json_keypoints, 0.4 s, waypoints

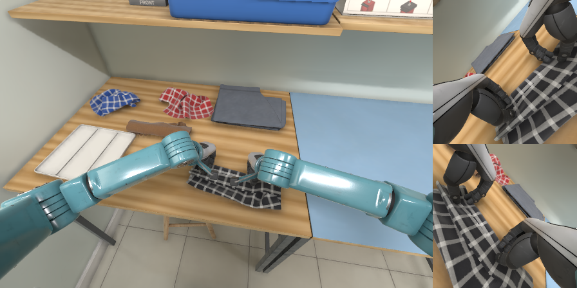R 492 -51 797, -4 0 -100, 99 12 -4, 12, tips 15 34 124, 21 61 126, 4 60 125. L 509 97 798, -3 1 -100, -97 23 3, 12, tips 15 -33 124, 21 -60 126, 4 -60 125. Base. Head 9 49. Camera 156 12 1332, 65 10 -75, 15 -99 0
{"right": {"points": [497.3, -50.4, 917.0, 476.5, -52.9, 797.8, 508.1, -49.1, 796.5], "thumb": [14.9, 33.6, 124.0], "index": [20.6, 60.6, 125.6], "middle": [4.0, 60.5, 125.4]}, "left": {"points": [513.0, 96.3, 917.7, 493.7, 100.9, 798.2, 525.1, 93.6, 797.3], "thumb": [15.3, -33.0, 124.0], "index": [21.1, -60.3, 125.5], "middle": [4.3, -60.0, 124.7]}, "base": [0.0, 0.0, 0.000], "head": [0.151, 0.851]}

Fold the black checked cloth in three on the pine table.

{"right": {"points": [492.9, -52.0, 915.2, 466.7, -54.7, 796.0, 510.7, -50.0, 794.5], "thumb": [14.8, 25.0, 125.2], "index": [20.6, 65.0, 125.6], "middle": [4.0, 64.9, 125.3]}, "left": {"points": [510.3, 97.2, 915.9, 485.5, 103.1, 796.8, 527.0, 93.4, 795.3], "thumb": [15.3, -30.0, 125.0], "index": [21.1, -65.7, 125.7], "middle": [3.3, -67.5, 125.9]}, "base": [0.0, -0.1, 0.000]}
